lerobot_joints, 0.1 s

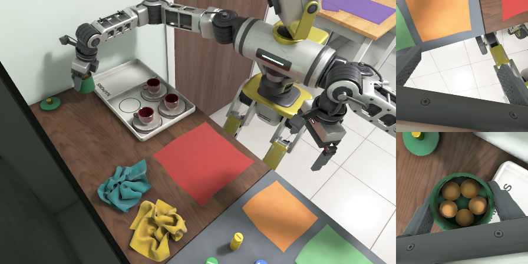R joints 71 80 -68 84 66 -83 63, 450 -583 95, 20 -33 -92, -86 -51 0, 73. L joints 102 60 -71 129 114 -109 34, 303 218 222, 0 0 -100, -63 -78 0, 110. Torso joints 317. Base. Camera 813 236 750, -53 -38 -76, -63 78 5
{"right_j1.pos": 70.8, "right_j2.pos": 79.6, "right_j3.pos": -67.6, "right_j4.pos": 83.6, "right_j5.pos": 66.4, "right_j6.pos": -82.5, "right_j7.pos": 63.0, "right_grip.pos": 66, "left_j1.pos": 102.4, "left_j2.pos": 60.3, "left_j3.pos": -71.2, "left_j4.pos": 128.7, "left_j5.pos": 114.3, "left_j6.pos": -108.6, "left_j7.pos": 34.5, "left_grip.pos": 100, "t1.pos": 316.8, "forward.pos": 0.0, "left.pos": 0.0, "turn_left.pos": 0.0}

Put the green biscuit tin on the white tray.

{"right_j1.pos": 69.8, "right_j2.pos": 82.3, "right_j3.pos": -67.1, "right_j4.pos": 92.0, "right_j5.pos": 67.3, "right_j6.pos": -84.2, "right_j7.pos": 67.8, "right_grip.pos": 62, "left_j1.pos": 102.3, "left_j2.pos": 60.4, "left_j3.pos": -71.2, "left_j4.pos": 128.7, "left_j5.pos": 114.3, "left_j6.pos": -108.6, "left_j7.pos": 34.4, "left_grip.pos": 100, "t1.pos": 316.8, "forward.pos": -0.2, "left.pos": 0.0, "turn_left.pos": 0.0}
